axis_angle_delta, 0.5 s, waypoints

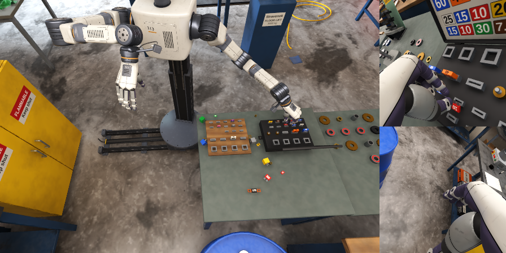R 520 19 1380, 0 0 -100, 100 0 0, 96, tips 15 -12 123, 21 106 124, 4 106 125, -13 107 122, -28 104 102. L 254 741 977, 0 11 -99, -40 -91 -10, 0, tips 15 -38 124, 16 -56 126, 6 -44 74, -10 -40 66, -21 -39 59. Base. Camera 977 355 2019, -48 -14 -86, -21 98 -4

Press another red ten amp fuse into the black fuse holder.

right position: 0.0 0.0 0.0
left position: 0.0 0.0 0.3; rotation: -0.16 -0.07 0.98 34.3; thumb: 0.0 0.0 0.0; index: 0.0 0.0 0.0; middle: 0.1 0.0 0.0; ring: 0.1 0.0 0.0; little: 0.0 0.0 0.0
base: 0.0 0.0 0.0
